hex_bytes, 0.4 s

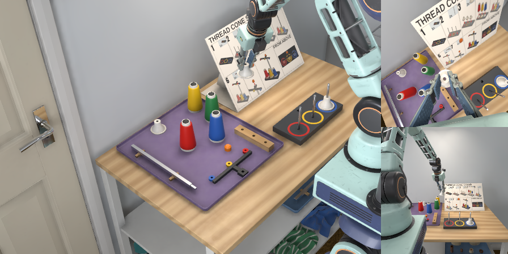R 116 1033 1533, -16 92 36, 91 0 41, 22. Base. Camera 1287, -4 65 76, 100 7 0

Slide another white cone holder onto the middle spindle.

5B9C0472477F7F3926E03800800800
